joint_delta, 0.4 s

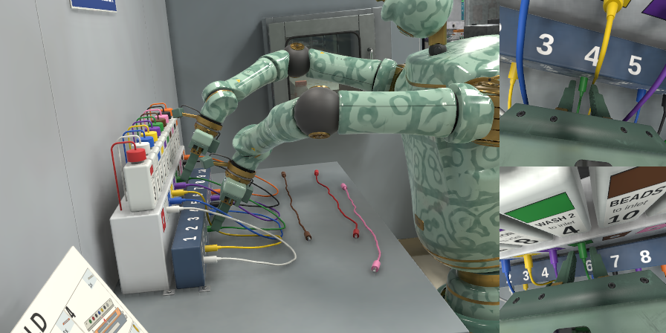R joints 122 25 -119 78 -106 60 -140, 702 -152 146, 51 8 -86, 1 -100 -9, 26. L joints 111 0 -116 74 -126 71 -117, 632 -32 51, 49 -1 -87, -2 -100 0, 26. Torso joints 236. Base. Camera 562 1211 504, -2 -97 -25, -99 4 -9

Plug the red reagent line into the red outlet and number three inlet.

R571541484593478556567500 L603531520626521593570500 B500500500
